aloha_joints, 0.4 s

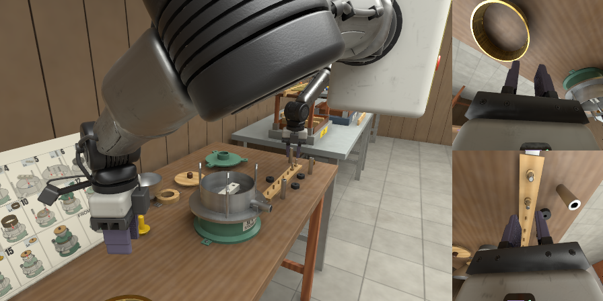R joints 73 63 -125 123 51 -56 -33, 309 -314 88, 0 0 -100, -95 -30 0, 28. L joints 93 95 -123 116 76 -63 56, 306 521 190, -1 0 -100, 53 -85 0, 30. Torso joints 435. Base. Camera -71 789 505, 50 -79 -34, -84 -54 1
[1.615, 1.665, -2.141, 2.020, 1.323, -1.108, 0.971, 0.32, 1.275, 1.104, -2.173, 2.148, 0.890, -0.973, -0.573, 0.30, 0.435, 0.000, 0.000, 0.000]

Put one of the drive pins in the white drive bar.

[1.615, 1.665, -2.141, 2.020, 1.323, -1.108, 0.971, 0.32, 1.271, 1.103, -2.174, 2.143, 0.886, -0.969, -0.573, 0.30, 0.435, 0.000, 0.000, 0.000]
